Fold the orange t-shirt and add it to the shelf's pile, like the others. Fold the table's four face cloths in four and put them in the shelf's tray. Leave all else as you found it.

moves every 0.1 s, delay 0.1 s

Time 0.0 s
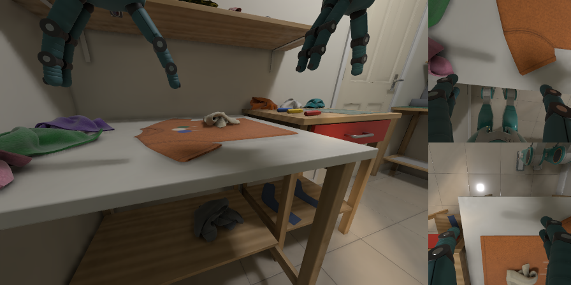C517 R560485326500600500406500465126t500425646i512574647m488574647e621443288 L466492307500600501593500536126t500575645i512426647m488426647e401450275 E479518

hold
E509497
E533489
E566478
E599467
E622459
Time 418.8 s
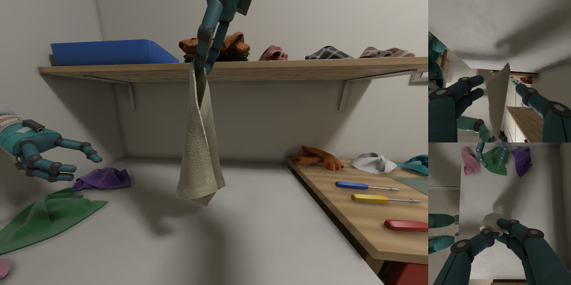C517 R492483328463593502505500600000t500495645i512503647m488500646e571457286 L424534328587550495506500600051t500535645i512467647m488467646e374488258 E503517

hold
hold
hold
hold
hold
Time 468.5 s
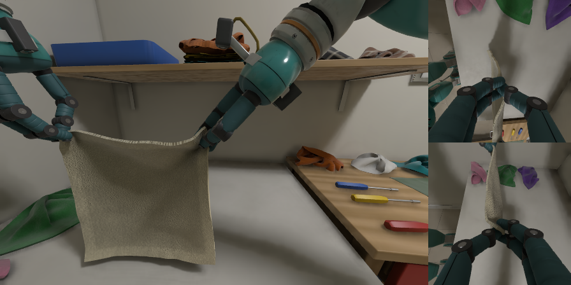C517 R496515301434574513508489599000t500497643i512503647m488500646e603491268 L440512304518597513509485599000t500504645i512500645m488498647e377438246 E503517

hold
hold
R501501503 L500501503499500500500
R501503507499500501500 L500503507
R501505510498500501500 L501506511498500500500
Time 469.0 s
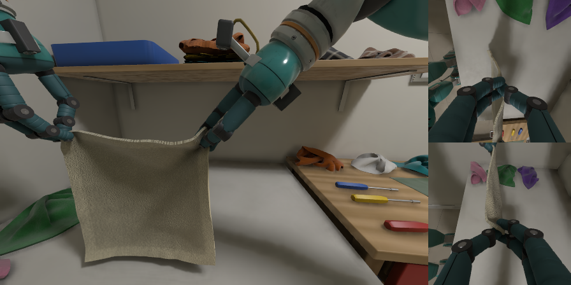C517 R497515302434574513508489599000t500497643i512503647m488500646e603492268 L440512305518598512509486599000t500504645i512500645m488498647e377438247 E503517

R501506513498500500500 L501507513498500500500
R501508514498500500500 L501508515498500501500
R501508514498500500500 L501508515498500501500
R501509515498500500500 L501509515497500500500
R501509515498500500500 L500509515
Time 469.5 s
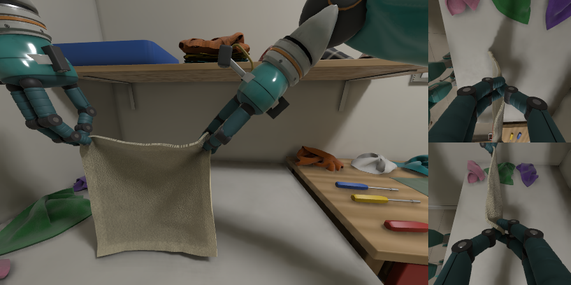C517 R497519310434574510507493600000t500497643i512503647m488500646e600494269 L441517313518598507509491599000t500504645i512500645m488498647e382439255 E503517

R501510514497501501500 L500511514498500500500
R501511514 L501511514498500500500e511502514
R501511514498500500500 L501511514498500500500
R501511513498500500500 L501511514498500501500
R501511513498500500500 L500512513498500501500
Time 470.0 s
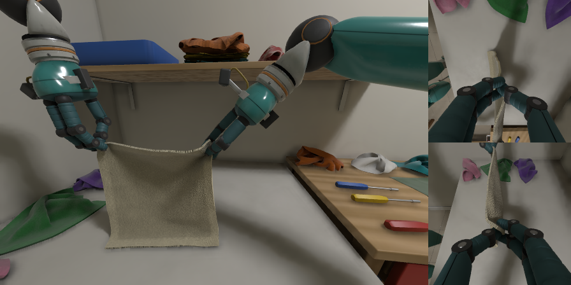C517 R497525317433574507508498600000t500497643i512503647m488500646e596496270 L441523321517598503509495600000t500504645i512500645m488498647e388441263 E503517

R501513513498500500500 L500513512498500500500
R501513512498500500500 L500512512
R501513512498501500500 L501513512498500500500
R501513512498501500500 L501513512498500500500
R501514512 L501514512498500500500
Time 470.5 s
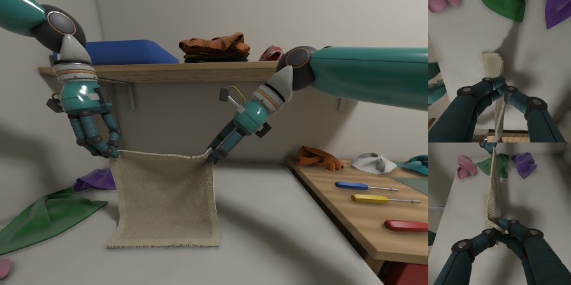C517 R498532324433574504508502600000t500497643i512503647m488500646e592499272 L441530327517598499509499600000t500504645i512500645m488498647e392446269 E503517

R501514511499500500500 L500513512
R501514511 L500513511
R501513511 L501514511
R500514510 L501514511
R501514511 L500514510
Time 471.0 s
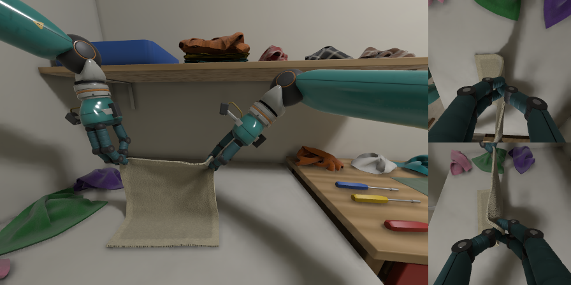C517 R498540330433574503508503600000t500497643i512503647m488500646e587502273 L442537333518598498509500600000t500504645i512500645m488498647e397452274 E503517

R501514511 L500514510
R501514510 L500514510
R501515510 L501514511
R501515510 L501515510
R501514510 L501515510
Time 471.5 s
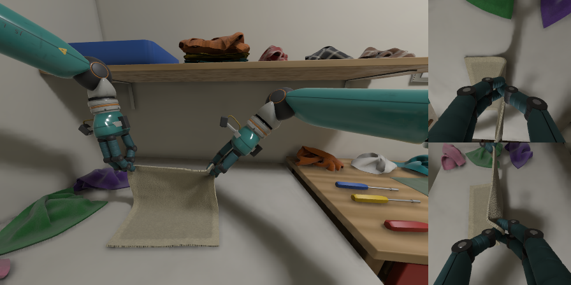C517 R498548336433574503508503600000t500497643i512503647m488500646e582505273 L442545339518598498509500600000t500504645i512500645m488498647e401458279 E503517

R501514509 L500515510
R501515509 L500515509
R500515508 L500514508
R500513508 L500513508
R501509506 L500511506
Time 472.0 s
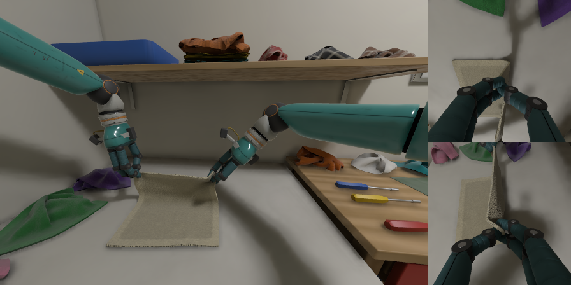C517 R499556341433574503508503600000t500497643i512503647m488500646e576506274 L442553344518598498509500600000t500504645i512500645m488498647e405466282 E503517

R501507504 L500507504
R500504502 L500503502
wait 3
L500500500
hold
hold
R500498498 L500498497501500500500
